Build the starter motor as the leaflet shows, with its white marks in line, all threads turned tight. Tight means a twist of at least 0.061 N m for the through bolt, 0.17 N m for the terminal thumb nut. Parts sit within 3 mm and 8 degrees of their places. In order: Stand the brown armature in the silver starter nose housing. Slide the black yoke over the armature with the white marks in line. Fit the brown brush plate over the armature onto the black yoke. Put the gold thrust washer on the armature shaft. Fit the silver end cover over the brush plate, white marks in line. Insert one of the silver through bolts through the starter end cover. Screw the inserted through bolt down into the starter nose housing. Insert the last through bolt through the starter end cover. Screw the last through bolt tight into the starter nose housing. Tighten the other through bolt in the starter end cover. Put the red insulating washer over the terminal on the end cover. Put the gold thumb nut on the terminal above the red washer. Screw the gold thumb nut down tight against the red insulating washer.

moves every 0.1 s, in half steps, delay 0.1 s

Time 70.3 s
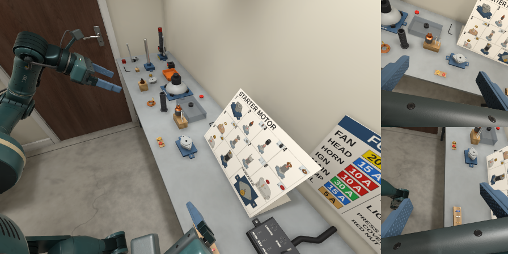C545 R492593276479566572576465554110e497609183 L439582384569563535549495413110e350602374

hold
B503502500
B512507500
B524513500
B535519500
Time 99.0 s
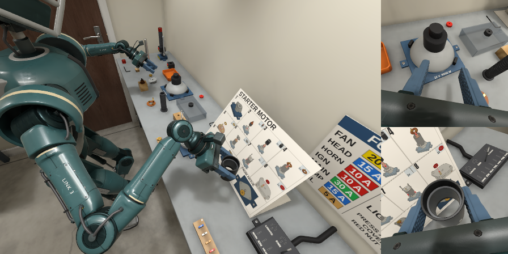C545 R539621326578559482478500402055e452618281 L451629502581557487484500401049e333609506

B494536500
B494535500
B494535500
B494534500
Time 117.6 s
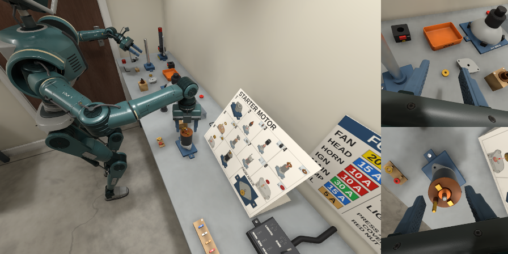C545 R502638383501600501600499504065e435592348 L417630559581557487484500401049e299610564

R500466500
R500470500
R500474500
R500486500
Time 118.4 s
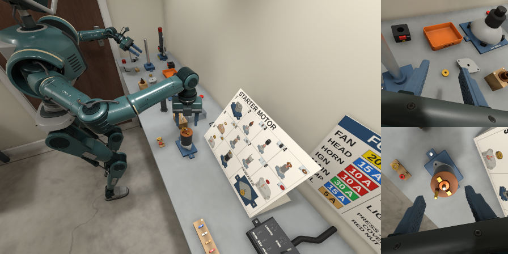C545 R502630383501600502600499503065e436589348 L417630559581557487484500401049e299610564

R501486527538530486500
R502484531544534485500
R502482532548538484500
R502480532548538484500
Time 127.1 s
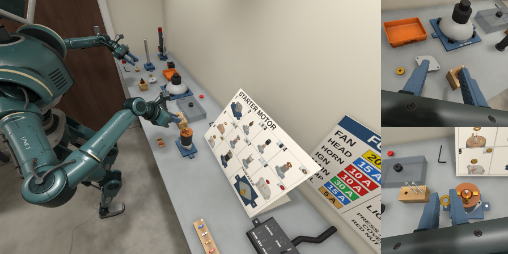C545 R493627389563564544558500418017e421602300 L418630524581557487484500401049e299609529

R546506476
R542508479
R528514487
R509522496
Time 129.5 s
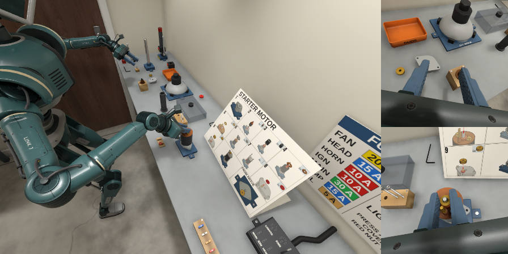C545 R503637383563563545557501418017e421604300 L418630524581557487484500401049e299609530

hold
hold
hold
hold
R485484491 L513522509500506502540
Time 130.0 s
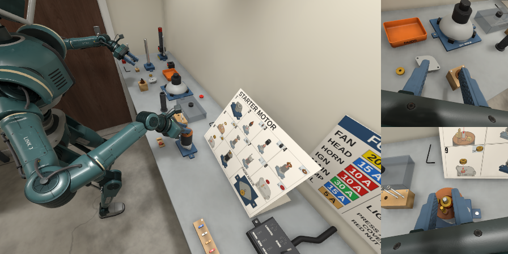C545 R503637383563563545557501418024e421604300 L418630524581557487484500401049e299609530

R472466480 L526546520500512502540
R470460479 L535562530500516502540e542496518
R473468482 L540572535501518504539e553536507
R485480489 L544578534503518503500
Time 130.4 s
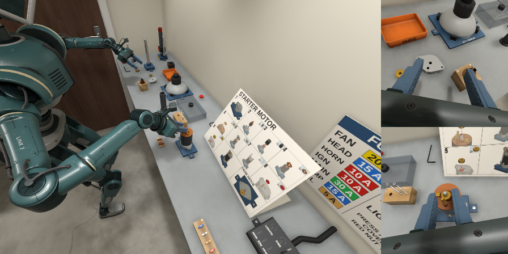C545 R498631380563563545557500418024e418599296 L423638528579558481476500403072e304607533

L543578530503520503500
L537564526501518504500
L527548518501512504500
L513526511502506501500
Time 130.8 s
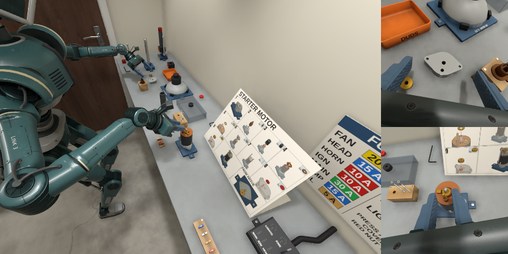C545 R497629379563563545557500418024e416597294 L432653535574560470463500407102e319621530

L503508505
L500500502500500500500
hold
hold
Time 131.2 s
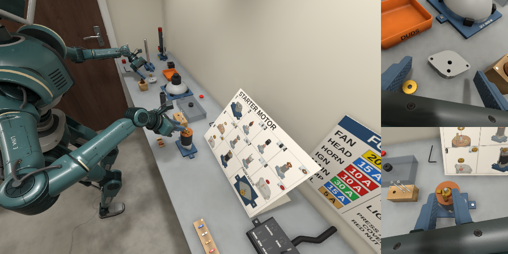C545 R497629379563563545557501418024e416597294 L434657536573561468460500408102e322624530

L508512483500498500500
L517526471500496500500
L522530474
L525524483
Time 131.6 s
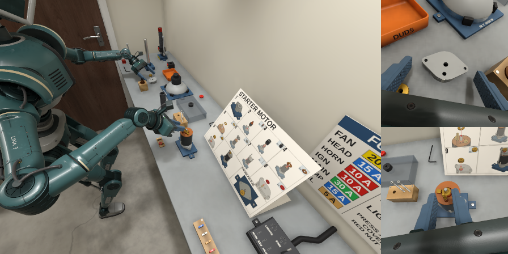C545 R497629379563563545557501418024e416597294 L436660532573561469461500408102e323625529

L524522488
L522520490
L513510495502500500500
hold
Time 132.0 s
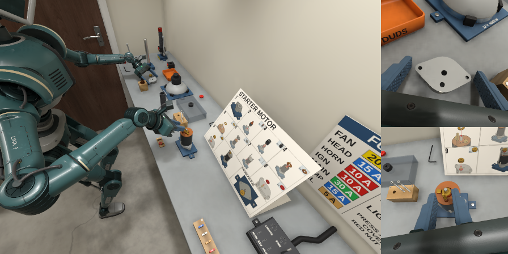C545 R497629379563563545557501418024e416597294 L441665530573561469461500408102e328629526

hold
hold
L500500500500500500494
hold
hold
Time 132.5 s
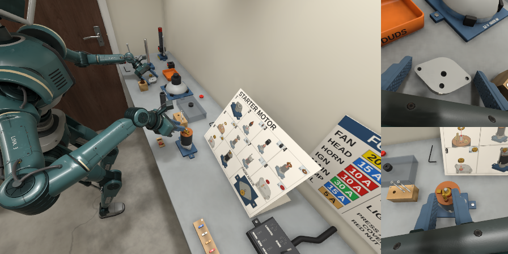C545 R497629379563563545557501418024e416597294 L441665530573561470461500408101e328629526

L500500500500500500494
hold
L500500500500500500494
hold
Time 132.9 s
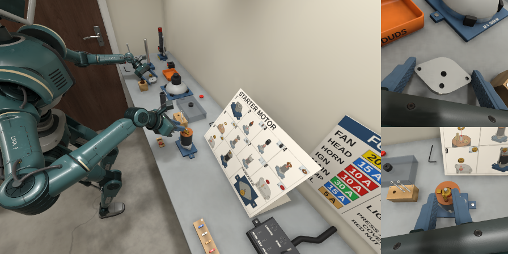C545 R497629379563563545557501418024e416597294 L441665530573561470461500408090e328629526

L500500500500500500494
hold
hold
R500498500
R500484500 L500492500
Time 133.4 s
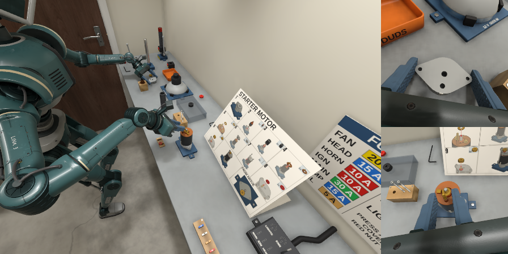C545 R497629379563563545557501418024e416597294 L441665530573561470461500408085e328629526

R500470500 L502480500
R500466498 L516462496500496500500
R500470498 L531448490500492500500
R502482500 L541436481500488500500
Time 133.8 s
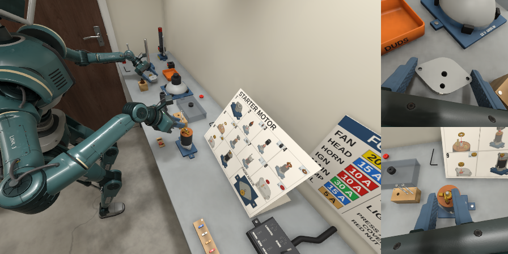C545 R496623379563563545557501418024e416596294 L444659529574561471463500407085e329628527

L545430472500484498500
R500500500 L544430462500482498500
L542432452500480498500
L535438444498476500500
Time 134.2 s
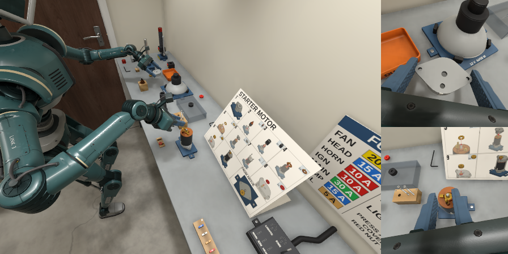C545 R496622379563563545558501418024e417595294 L453644522577561481475501403085e335625529

L529442437498474500500
L526448430500472498500
L521454427500470498500
L516460424500470500500
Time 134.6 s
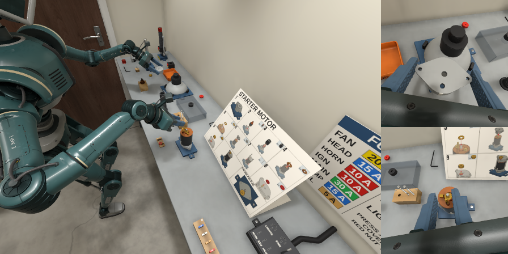C545 R496622379563563545557501418024e417595294 L459633508579561497496500400085e345627526

L511464423500470500500
L509468419500468500500
L504470418500468500500e580504449
L502476419500468500500e579474470
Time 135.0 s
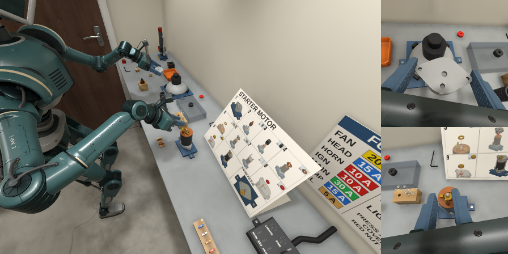C545 R496622379563563545557501418024e417595294 L461625491578561516520500402085e361632517

L499480422500470500500e579438493
L498486435500474500500e569432497
L496490452498480500500e553448491
L498496474498490500500e529474491
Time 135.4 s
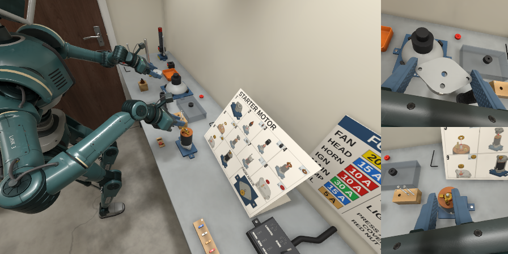C545 R496622379563563545557501418024e417595294 L460621476573560532540501408085e378621512

Le508492498
hold
hold
hold
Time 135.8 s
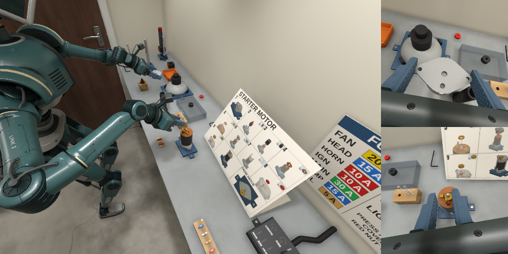C545 R496622379563563545558501418024e417595294 L460621474572561534543500410085e381618511

B500498500
B500495500
B501492500
B501489500
B501486500
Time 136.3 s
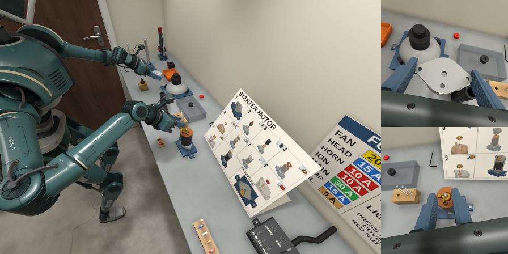C545 R497622377563563545557501418024e418595293 L461621472572561534542500409085e382618510

B501482500
B501479500
B501477500
B502474500
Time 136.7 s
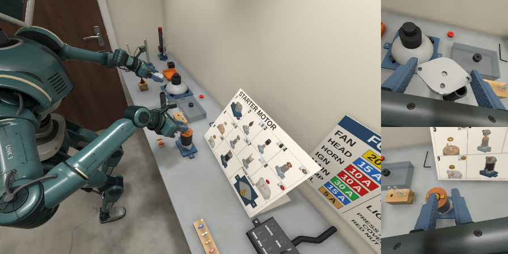C545 R500622370563563545557501418024e421595286 L464621465572561534542500409085e385618503

B502472500
B502470500
B502468500
B502466500
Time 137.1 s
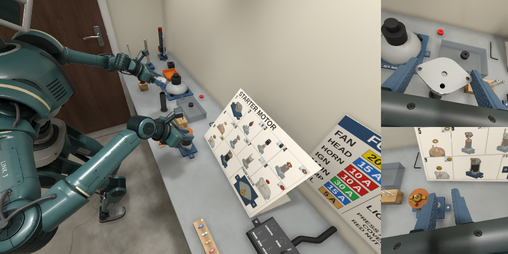C545 R506622359563563545557501418024e426595275 L469621454572561534542500409085e390618492

B502464500
B502463500
B502462500
B503462500
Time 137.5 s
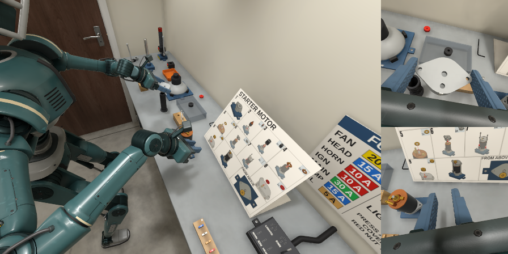C545 R512622345563563545557501418024e432595261 L476621440572561534542500409085e397618477

B503462500
B503461500
B502461500
B502462500
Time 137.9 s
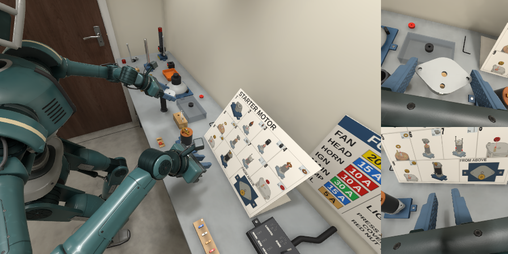C545 R519622330563563545558501418024e440595245 L483621425572561534542500409085e404618462

B502463500
B502463500
B502465500
B502466500
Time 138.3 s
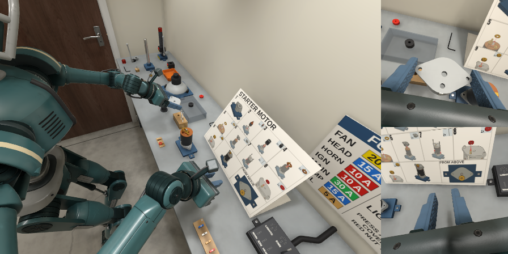C545 R526622315563563545558501418024e447595230 L490621409572561534542500409085e411618447

B502468500
B502471500
B502473500
B502475500
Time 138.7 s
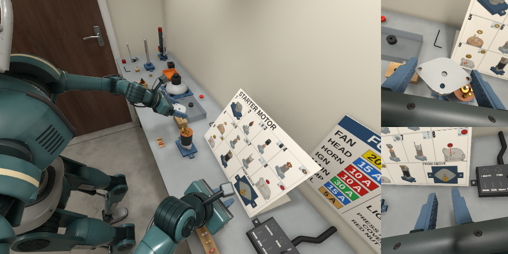C545 R532622302563563545558501418024e453595217 L496621396572561534542500409085e417618434

B502478500
B501481500
B501483500
B501486500
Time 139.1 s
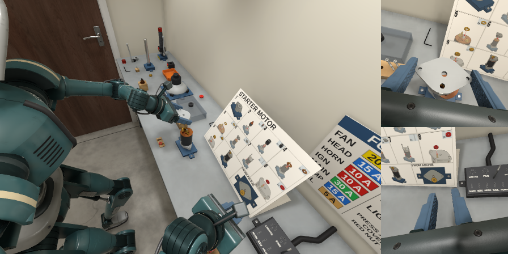C545 R537622293563563545558501418024e457595208 L500621387572561534542500409085e421618425

B501490500
B500494500
B500497500
hold
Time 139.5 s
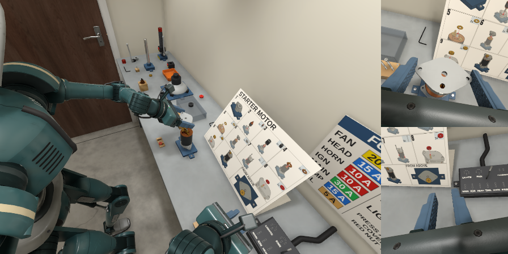C545 R539622288563563545558501418024e459595204 L502621383572561534542500409085e423618421

hold
L500500500
hold
hold
L513504493e510488498
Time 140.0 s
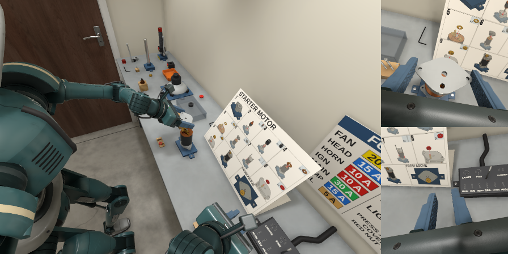C545 R539622288563563545557501418024e459595204 L502621383572561534542500409085e423618421

L525506485e520474497
L529506482e524468496
L523504484500502502500e521470495
L512502491e512482497
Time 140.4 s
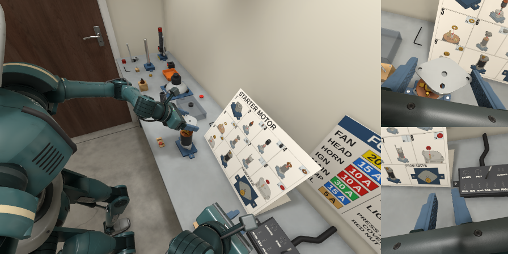C545 R539622288563563545557501418024e459595204 L507622380572561534542501409085e427614420

L503500497500500500500
L500500500
hold
L497502503
L482510517498500500500e482486527
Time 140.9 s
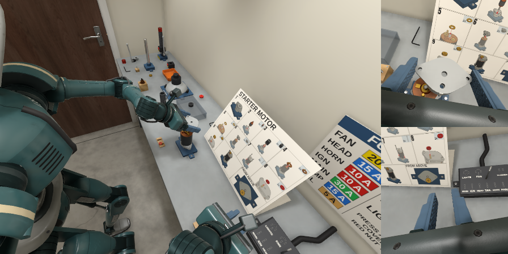C545 R539622288563563545558501418024e459595204 L508622379571561534542501409085e428612420

L470518530e471472547
L475526525e475474539
L486532512e486484520
L497530503e494488510
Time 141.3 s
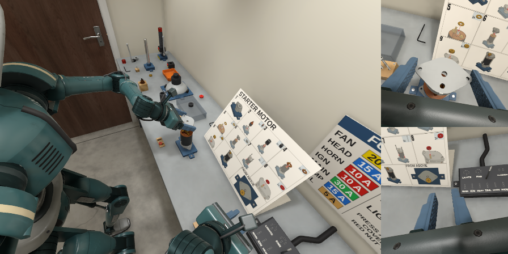C545 R539622288563563545558501418024e459595204 L504626384572561533542500409085e424608427

L500526502e497494505
L500516500e499498502
hold
hold
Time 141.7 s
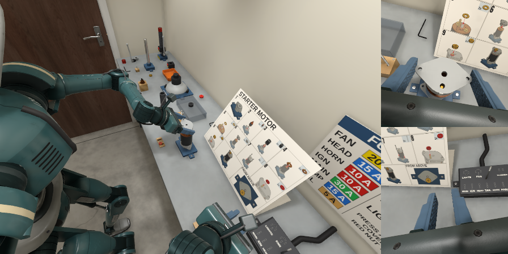C545 R539622288563563545557501418024e459595204 L504632384571561533542500409085e423606428

hold
L500504500500502502500
L500508500500504502500
L500510500
L500508498
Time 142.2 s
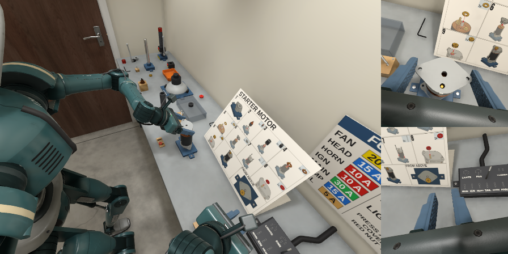C545 R539622288563563545557501418024e459595204 L504632384571562533541501409085e423606428

L500508498
L500510500
L500510500
L500510500
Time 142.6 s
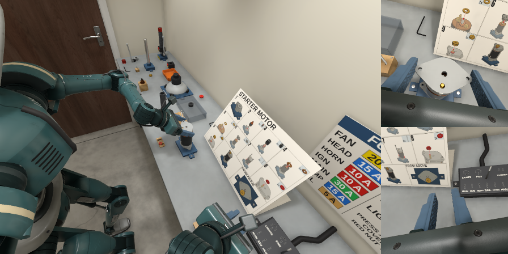C545 R539622288563563545557501418024e459595204 L504634384571562532541501409085e422607428

L500508500
L500506500
L500506500
L500506500
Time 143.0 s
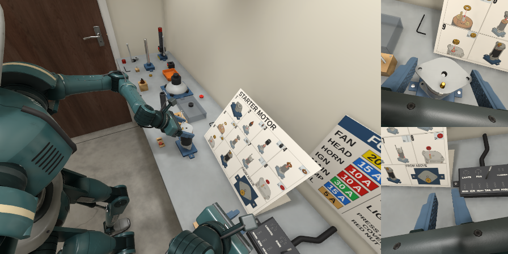C545 R539622288563563545557501418024e459595204 L504636384571562532541501409085e422608428

L500506500
L500504498
L500504498
L500506500498502500500
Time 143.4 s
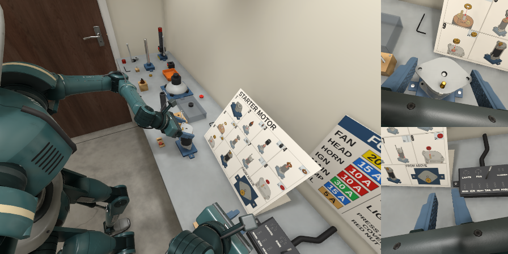C545 R539622288563563545558501418024e459595204 L504637384572562532541501409085e422609428

hold
L500500500500500500500
hold
hold
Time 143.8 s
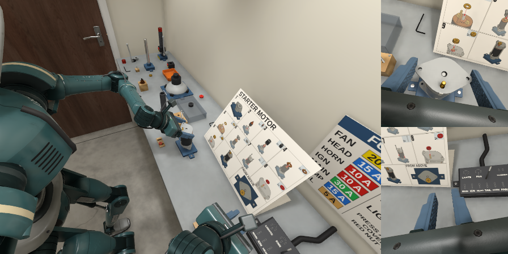C545 R539622288563563545557501418024e459595204 L504637384572562532540501408085e422609428

hold
hold
hold
L500500500498500500510
hold
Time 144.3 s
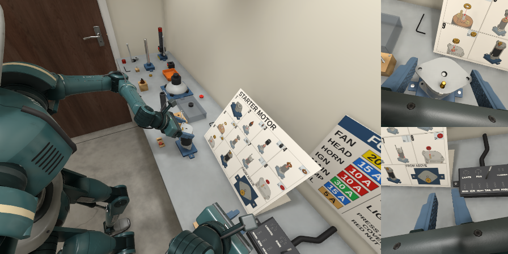C545 R539622288563563545557501418024e459595204 L504637384572562532540500408085e422609428

hold
hold
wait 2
L491490496
L482480492
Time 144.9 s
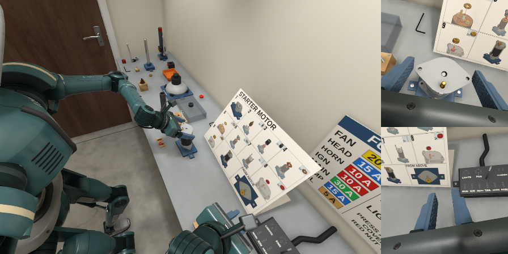C545 R539622288563563545557501418024e459595204 L503637384572562532540500409095e421609428

L477474489
L475474490
L484484494
hold
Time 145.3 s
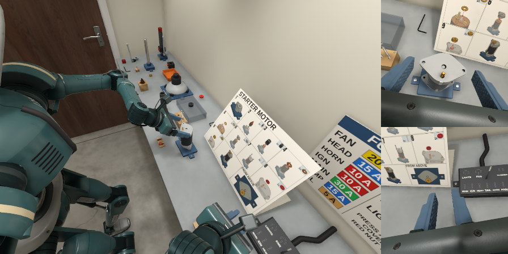C545 R539622288563563545558501418024e459595204 L498632381572562531540500408095e421607429

L500500500
hold
L502496501500502502460
L509482512502508510460
L517470527502518518460
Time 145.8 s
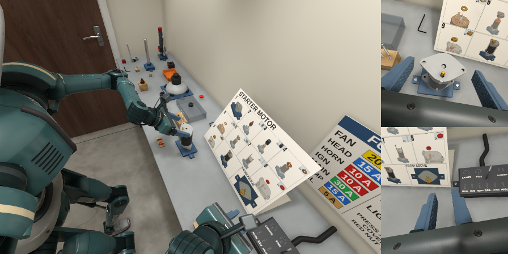C545 R539622288563563545557501418024e459595204 L498631382571563531539501408095e421607429

L519472545503530530500
L516480556503538538500
L507492560502540541460
L499504562503542543460
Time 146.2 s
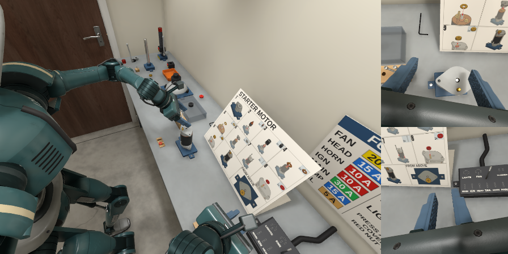C545 R539622288563563545558501418024e459595204 L502625392560578517515510402079e418598434

L493512564504544542460
L489520565504544542460
L486526566504542542464
L482528566504542542500
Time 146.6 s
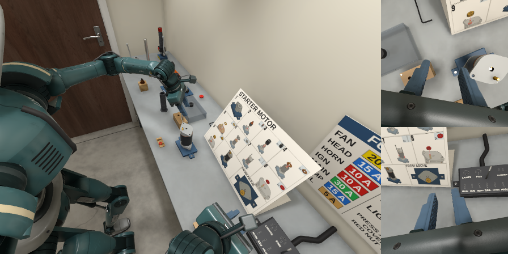C545 R539622288563563545557501418024e459595204 L500629406535594503479511403043e415592437

L479528565504542542500
L480528561504540540500
L484522551504534532500
L487518538504524524500
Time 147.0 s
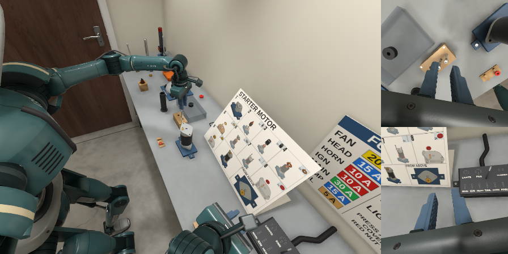C545 R539622288563563545557501418024e459595204 L496634419505600499448502415021e420590435

L493510520503514514500
hold
hold
hold
